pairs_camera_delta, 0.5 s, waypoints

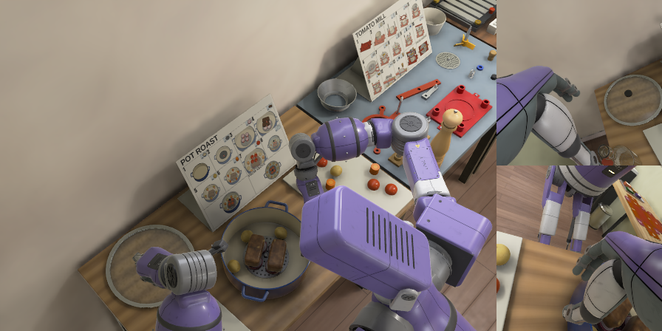R 195 141 1551, 0 59 81, 32 77 -56, 45, tips 15 16 124, 24 77 126, 7 77 126, -10 40 66. L -170 236 1101, 1 58 81, 81 47 -35, 96, tips 15 12 123, 23 -106 124, 6 -106 125, -10 -40 67. Base. Camera 2196, -1 -58 -81

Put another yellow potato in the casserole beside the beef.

R: position x=+133 y=-9 z=+16 rotation rx=+0.0 ry=-19.6 rz=-27.6 grip=-1 thumb thumb_x=+0 thumb_y=+0 thumb_z=+0 index index_x=+0 index_y=+1 index_z=+0 middle middle_x=+0 middle_y=+2 middle_z=+0 ring ring_x=+0 ring_y=+0 ring_z=-1 | L: position x=+0 y=+0 z=+0 thumb thumb_x=+0 thumb_y=+0 thumb_z=+0 index index_x=-1 index_y=+0 index_z=+0 middle middle_x=+0 middle_y=+0 middle_z=+0 ring ring_x=+0 ring_y=+0 ring_z=+0 | base forward=+0 left=+0 turn_left=+0.0
